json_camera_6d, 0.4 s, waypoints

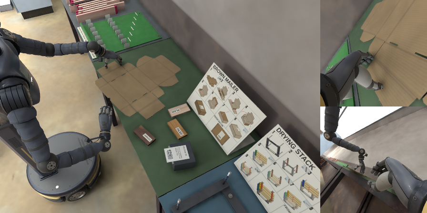R -337 27 1412, -2 -56 83, -1 -83 -56, 25, tips 15 26 124, 21 67 126, 4 67 125, -12 68 122, -28 70 109. L -334 -292 1645, -6 54 84, -93 27 -24, 85, tips 14 2 124, 22 -100 125, 4 -96 125, -12 -97 122, -28 -97 106. Base. Camera 1933, 0 -61 -79
{"right": {"position": [-0.337, 0.027, 1.412], "rotation": [-1.000, 0.025, -0.010, -0.015, -0.828, -0.561], "gripper": 0.025, "thumb": [0.015, 0.026, 0.124], "index": [0.021, 0.067, 0.126], "middle": [0.004, 0.067, 0.125], "ring": [-0.012, 0.068, 0.122], "little": [-0.028, 0.070, 0.109]}, "left": {"position": [-0.334, -0.292, 1.645], "rotation": [0.360, 0.794, -0.489, -0.931, 0.272, -0.243], "gripper": 0.085, "thumb": [0.014, 0.002, 0.124], "index": [0.022, -0.100, 0.125], "middle": [0.004, -0.096, 0.125], "ring": [-0.012, -0.097, 0.122], "little": [-0.028, -0.097, 0.106]}, "base": [0.000, 0.000, 0.000]}

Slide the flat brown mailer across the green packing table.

{"right": {"position": [-0.337, 0.027, 1.412], "rotation": [-1.000, 0.024, -0.010, -0.014, -0.828, -0.560], "gripper": 0.026, "thumb": [0.015, 0.026, 0.124], "index": [0.021, 0.067, 0.126], "middle": [0.004, 0.066, 0.125], "ring": [-0.012, 0.068, 0.122], "little": [-0.028, 0.070, 0.109]}, "left": {"position": [-0.378, -0.266, 1.631], "rotation": [0.443, 0.768, -0.463, -0.893, 0.331, -0.305], "gripper": 0.082, "thumb": [0.017, 0.002, 0.124], "index": [0.022, -0.092, 0.126], "middle": [0.004, -0.096, 0.125], "ring": [-0.013, -0.097, 0.122], "little": [-0.028, -0.097, 0.106]}, "base": [0.000, 0.000, 0.001]}
